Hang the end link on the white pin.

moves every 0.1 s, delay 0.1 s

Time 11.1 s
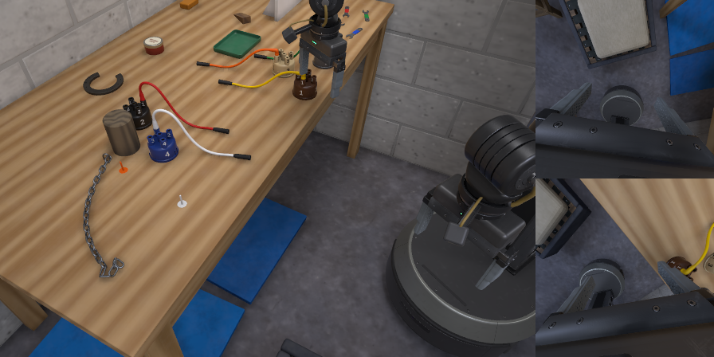C547 R529643462500600500444500583110e544545514 L570639337500600500444500583110e643599362

hold
B502500497
B509500489
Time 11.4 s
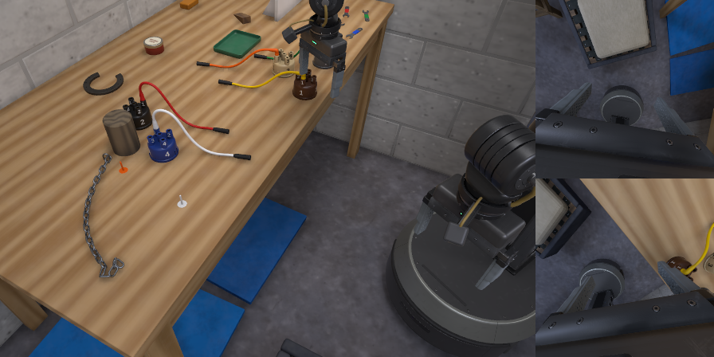C547 R529643463500600500444500583110e544545514 L570639337500600500444500583110e642599362

B518500478
R498501500 B527499466
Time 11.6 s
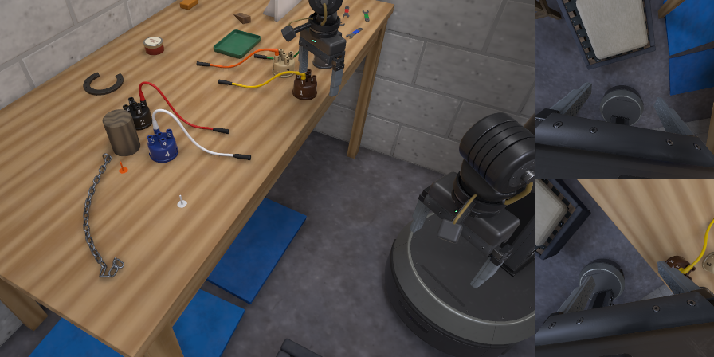C547 R527643466500600500447500585110e543545516 L563639339500600500447500585110e637599361

R497502500 L496502500 B535499455
B543498445
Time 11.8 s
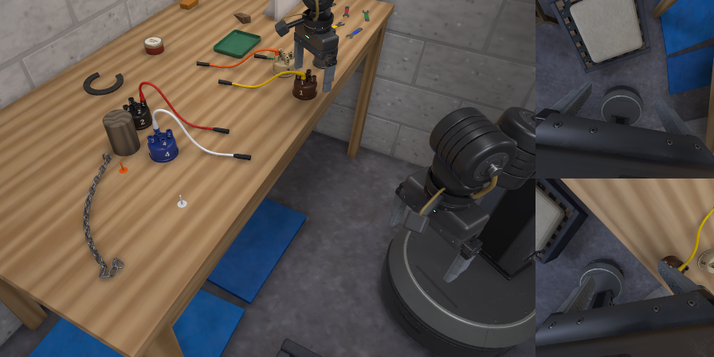C547 R523643471500600500452500588110e542545521 L553639343500600500452500588110e626599361

R499501502 L498500502 B549497438
B555496429
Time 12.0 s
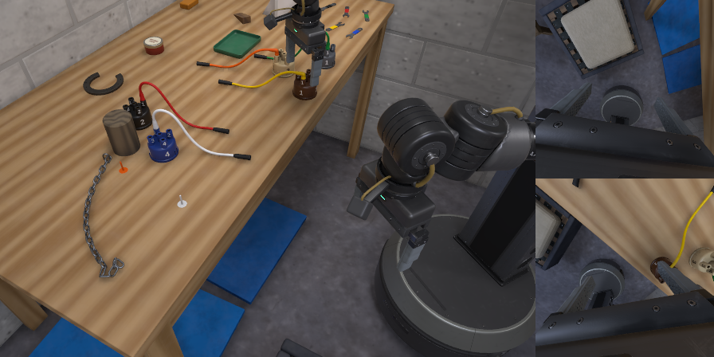C547 R517643480500600500460500591110e540545528 L535639350500600500460500591110e610599362

B560496425
B563495422
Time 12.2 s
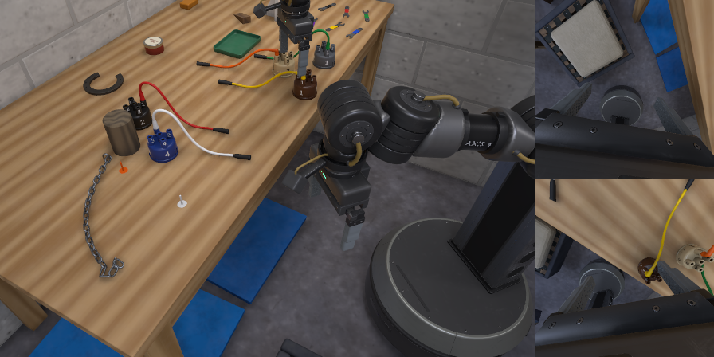C547 R511643492500600500469500595110e540545537 L515639361500600500469500595110e591599364

B567495417
L498501501 B567495416
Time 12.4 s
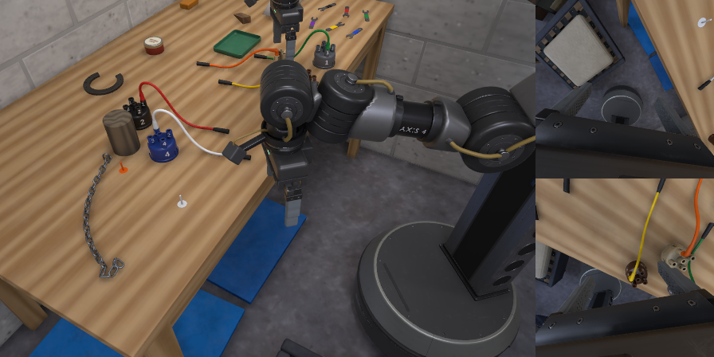C547 R506643506500600500481500598110e540545548 L494639375500600500481500598110e570599369

B566495418
B563495419
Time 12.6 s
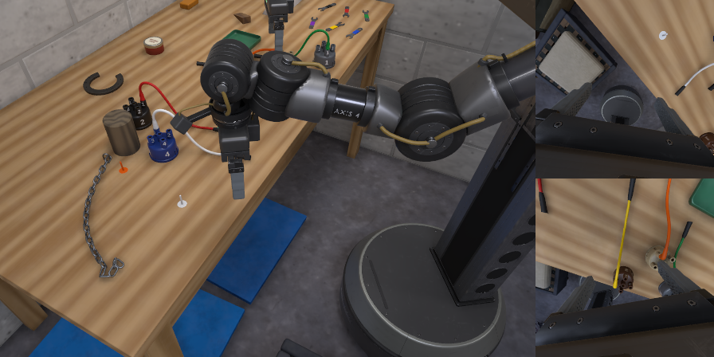C547 R501643524500600500496500600110e541545558 L470640396500600500496500600110e549599377

B560495425
B556496430
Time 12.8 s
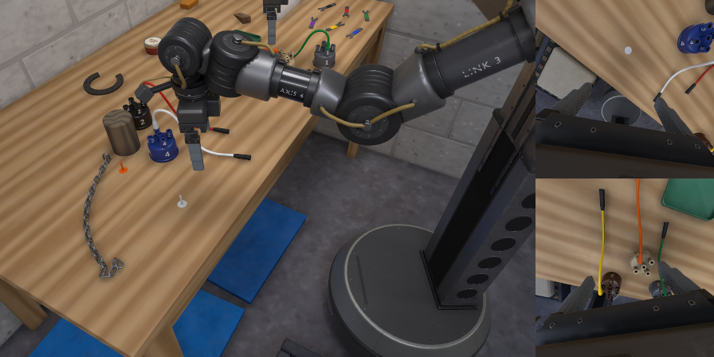C547 R501643538500600500507500600110e543545567 L455639414500600500507500600110e532599386

B551496436
L501500499 B543497446
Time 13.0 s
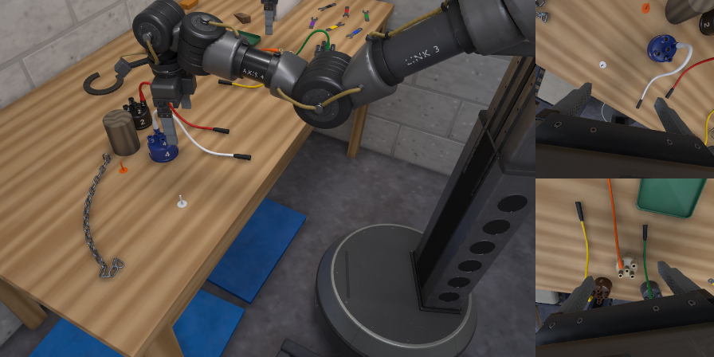C547 R500643546500600500514500599110e546545574 L447639426500600500514500599110e517599396

B537498455
R502499499 L502498498 B529498467
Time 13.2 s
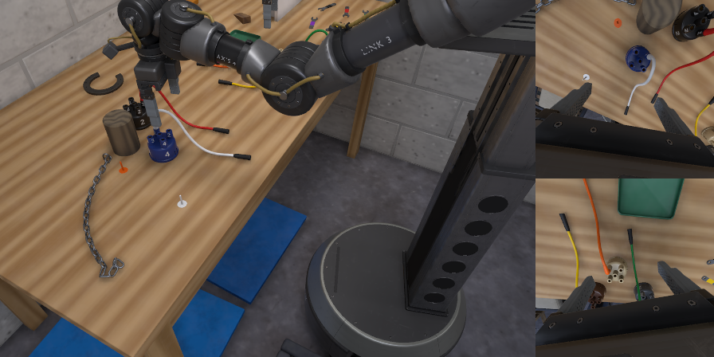C547 R501643556500600500521500598110e548545580 L438639441500600500521500598110e507599403

R501498498 B520499476
B510499487
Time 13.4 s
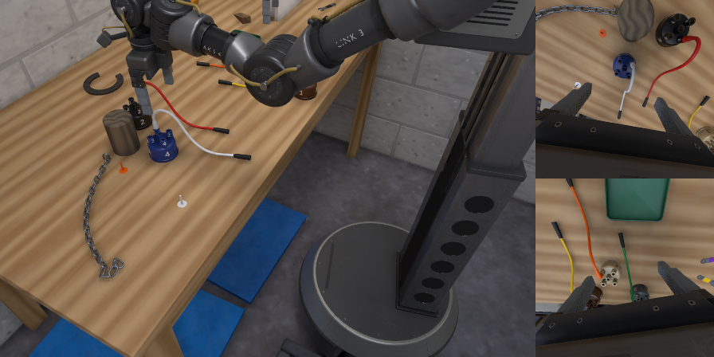C547 R501644560500600500524500597110e549545582 L434639446500600499524500597110e502599408

R500498497 L502499497
hold
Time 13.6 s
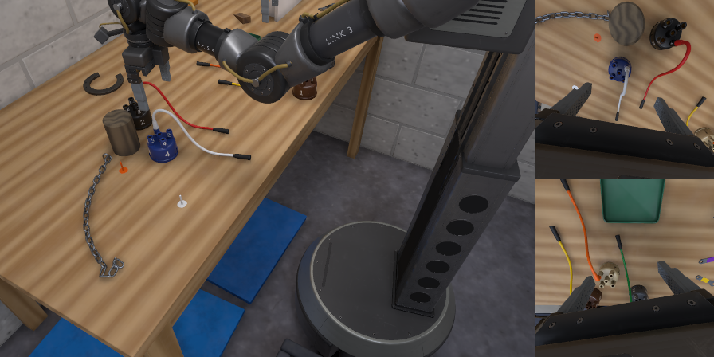C547 R500643560500600500524500597110e549545583 L434639446500600500524500597110e501599408

hold
hold
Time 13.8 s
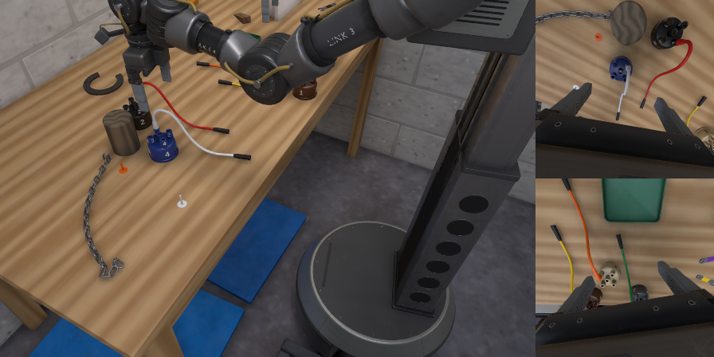C547 R501643559500600500524500597110e549545583 L435639445500600500524500597110e501599408

hold
hold
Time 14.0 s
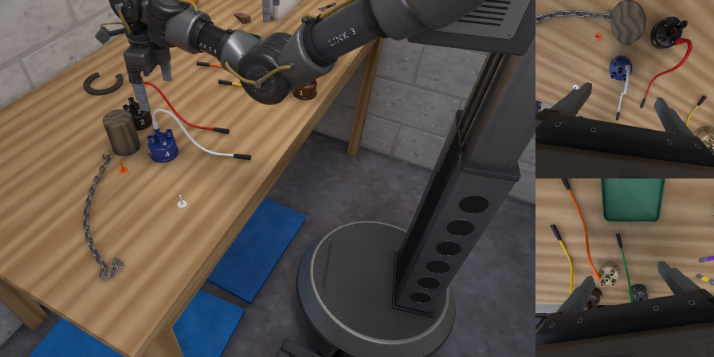C547 R501643560500600500525500597110e549545583 L435639446500600500525500597110e501599408

hold
hold
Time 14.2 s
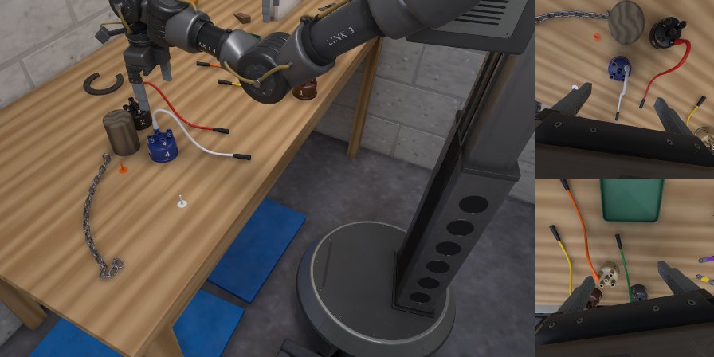C547 R501643560500600500525500597110e549545583 L435639446500600500525500597110e501599409

L500501490500497500460 B500500500
L498504480500493500460
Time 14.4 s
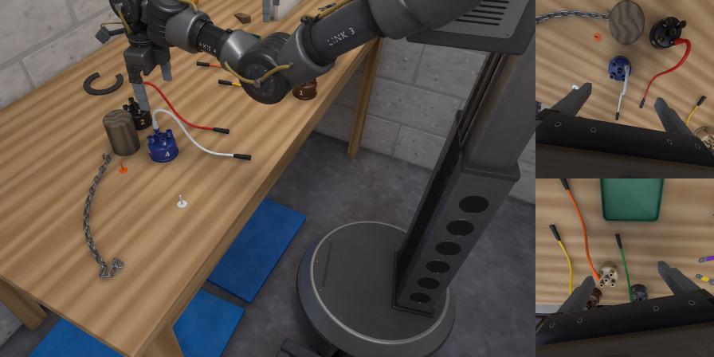C547 R501643560500600500525500597110e549545583 L435639444500600500522500597110e501599408

L495507465500488500460
L494509455500485500500
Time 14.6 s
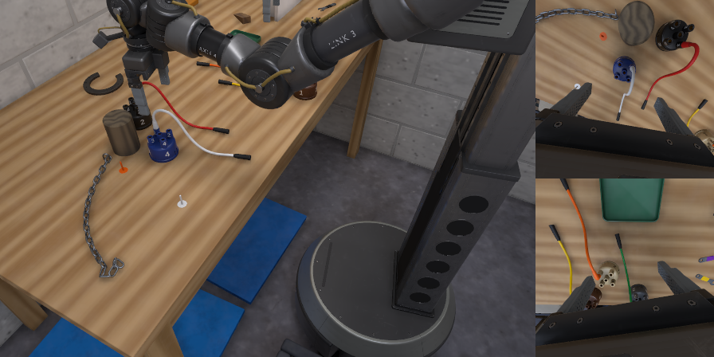C547 R501643560500600500525500597110e549545583 L434640439500600500516500599110e502602405

L493510446500482500500
L494511443500480500500
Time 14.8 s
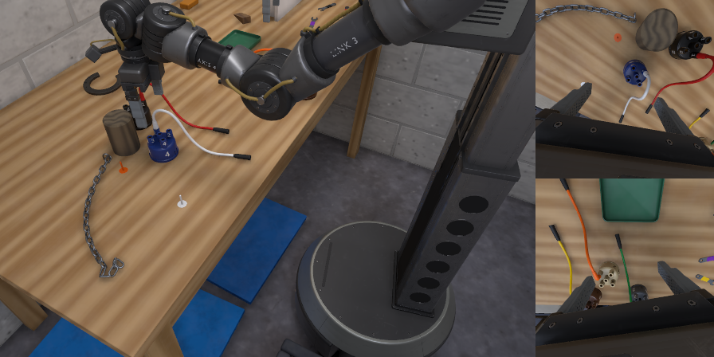C547 R501643560500600500525500597110e549545583 L433642429500600500504500600103e502604399

L493511441500480500460
L493512441500480500460
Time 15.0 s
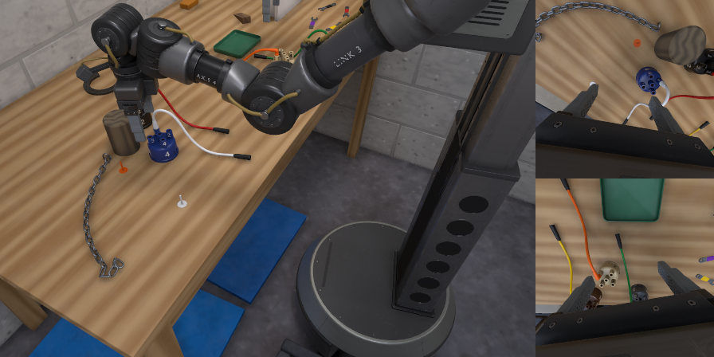C547 R501643559500600500525500597110e549545583 L431645417500600500490500600075e503607393

L493512441499480500469
L493511442499480500500
